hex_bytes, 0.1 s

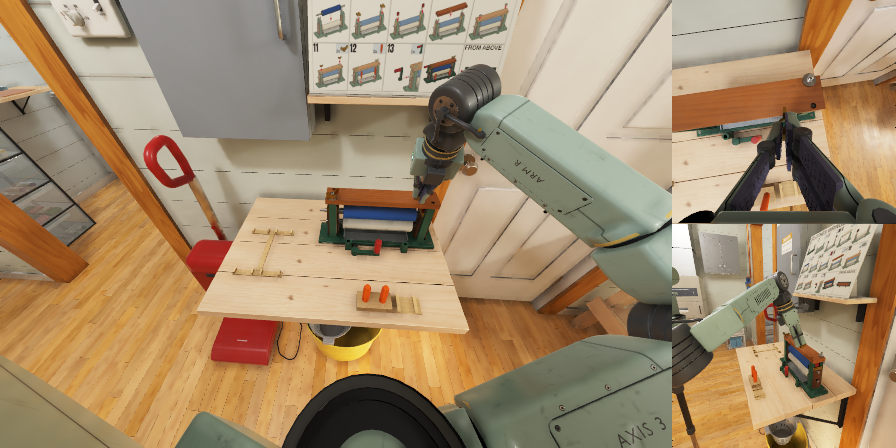R 203 318 449, 9 92 38, 97 0 -23, 3. Base. Head 21 43. Camera 539, 0 69 73, 100 0 0

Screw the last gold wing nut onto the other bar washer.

8ED8868347D3839860FFF800800800800800
